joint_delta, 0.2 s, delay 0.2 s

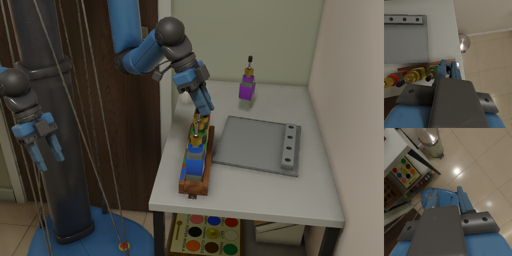R joints -21 -33 135 -1 -76 2, 311 -131 129, 40 14 -91, 32 -95 0, 45. L joints -3 0 131 -16 -105 25, 474 256 251, 42 25 -87, 50 -87 0, 14. Torso joints 825. Base. Camera 1237 -327 807, -69 48 -54, 56 83 2

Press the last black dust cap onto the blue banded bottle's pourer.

R499500500500500501500 L458504497503498503492 B500500500
